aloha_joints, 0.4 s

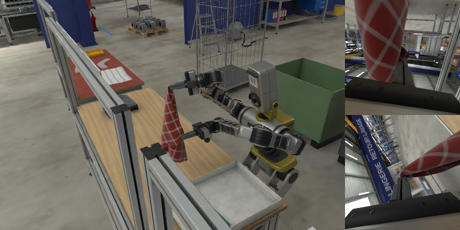R joints 131 4 -74 54 -148 103 157, 553 -139 1424, 82 -54 -20, -5 28 -96, 2. L joints 121 3 -104 101 -148 81 97, 529 -90 1147, 99 -14 -9, 15 98 15, 2. Torso joints 335. Base. Camera 1115 918 1977, -40 -76 -51, -87 49 -6
[2.117, 0.051, -1.818, 1.770, -2.575, 1.411, 1.696, 0.02, 2.286, 0.076, -1.289, 0.945, -2.576, 1.804, 2.744, 0.02, 0.335, 0.000, 0.000, 0.000]

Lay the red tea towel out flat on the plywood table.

[2.168, 0.156, -1.827, 1.858, -2.526, 1.349, 1.572, 0.00, 2.332, 0.149, -1.366, 1.030, -2.413, 1.768, 2.510, 0.01, 0.335, 0.000, 0.000, 0.000]
